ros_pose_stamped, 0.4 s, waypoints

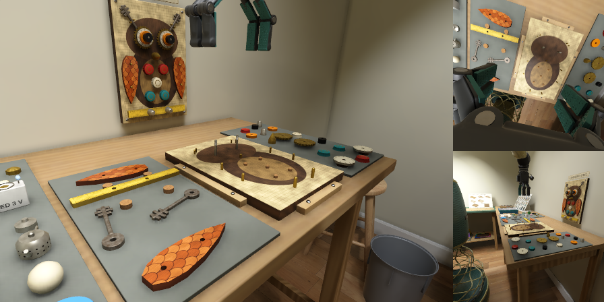R 625 -116 1021, 0 0 -100, 0 -100 0, 112. Camera 288 202 1008, 69 -64 -34, -67 -74 3
pose: {position: {x: 0.6251, y: -0.1160, z: 1.0213}, orientation: {x: -1.000, y: 0.000, z: 0.000, w: 0.000}}
gripper: {position: 0.1119}

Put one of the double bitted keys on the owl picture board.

pose: {position: {x: 0.6227, y: -0.1037, z: 1.0161}, orientation: {x: -1.000, y: -0.026, z: 0.000, w: 0.001}}
gripper: {position: 0.0713}
